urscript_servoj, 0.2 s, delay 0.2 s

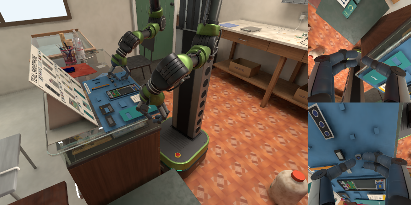R joints -21 -23 116 -32 -56 -123, 399 -149 15, 17 7 -98, -91 40 -12, 14, tips 0 -16 129, 12 15 131, -12 15 131. L joints 17 10 92 40 -95 103, 534 285 57, 0 0 -100, 41 -91 0, 8, tips 0 13 129, 12 -12 131, -12 -11 131. Torso joints 787. Base. Camera 862 657 501, -54 -60 -59, -73 69 -3
servoj([-0.3686, -0.4020, 2.0171, -0.5645, -0.9752, -2.1495]) # right
rq_move(226) # right
set_thumb([0.000, -0.016, 0.129]) # right
set_index([0.012, 0.015, 0.131]) # right
set_middle([-0.012, 0.015, 0.131]) # right
servoj([0.2957, 0.1699, 1.6115, 0.6966, -1.6530, 1.8047]) # left
rq_move(240) # left
set_thumb([0.000, 0.013, 0.129]) # left
set_index([0.012, -0.012, 0.131]) # left
set_middle([-0.012, -0.011, 0.131]) # left
set_torso([0.787])
set_base([0.000, 0.000, 0.0000])

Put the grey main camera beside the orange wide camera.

servoj([-0.3670, -0.4011, 2.0144, -0.5640, -0.9727, -2.1500]) # right
rq_move(242) # right
set_thumb([0.000, -0.012, 0.129]) # right
set_index([0.012, 0.010, 0.131]) # right
set_middle([-0.012, 0.011, 0.131]) # right
set_middle([-0.012, -0.012, 0.131]) # left
set_base([0.000, 0.000, -0.0001])
